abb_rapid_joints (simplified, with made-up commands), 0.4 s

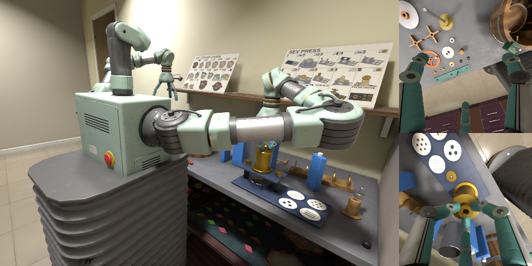R joints 112 70 -88 118 -122 134 75, 375 -364 978, 1 0 -100, -28 96 0, 23, tips 0 -19 146, 17 9 145, -16 10 146. L joints 133 42 -114 80 -105 127 -100, 501 308 1095, 0 0 -100, 0 -100 0, 142, tips 0 82 147, 71 -41 147, -71 -41 147. Torso joints 248. Base. Camera -304 -548 1213, 77 57 -28, 60 -80 4
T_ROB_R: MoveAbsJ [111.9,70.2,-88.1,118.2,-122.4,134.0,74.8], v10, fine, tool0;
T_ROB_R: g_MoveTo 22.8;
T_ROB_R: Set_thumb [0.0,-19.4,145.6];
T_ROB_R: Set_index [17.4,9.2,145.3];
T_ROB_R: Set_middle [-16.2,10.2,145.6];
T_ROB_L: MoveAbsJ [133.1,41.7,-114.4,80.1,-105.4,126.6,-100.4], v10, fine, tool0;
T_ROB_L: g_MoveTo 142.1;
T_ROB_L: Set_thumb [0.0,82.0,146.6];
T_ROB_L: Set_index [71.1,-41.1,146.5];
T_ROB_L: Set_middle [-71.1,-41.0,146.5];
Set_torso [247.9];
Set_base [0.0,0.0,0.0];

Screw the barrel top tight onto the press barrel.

T_ROB_R: MoveAbsJ [105.1,70.1,-80.7,118.0,-126.2,137.8,134.3], v80, fine, tool0;
T_ROB_R: g_MoveTo 7.8;
T_ROB_R: Set_thumb [0.0,-9.1,140.8];
T_ROB_R: Set_index [2.6,4.2,139.3];
T_ROB_R: Set_middle [-3.1,-0.2,138.7];
T_ROB_L: MoveAbsJ [133.0,41.6,-114.4,80.0,-105.4,126.6,-100.4], v10, fine, tool0;
